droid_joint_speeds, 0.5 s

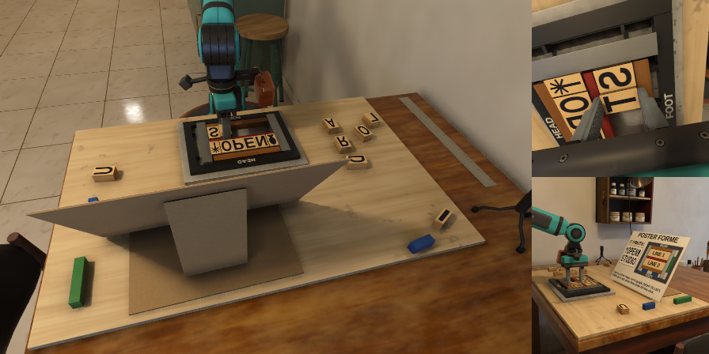R joints -9 -11 122 0 69 -99, 516 69 57, 0 0 -100, -95 -31 0, 47. Camera 1215 202 593, -70 -2 -71, -6 100 3

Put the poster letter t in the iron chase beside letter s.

[0.00, 0.00, 0.00, 0.00, 0.00, 0.00, 0.44]
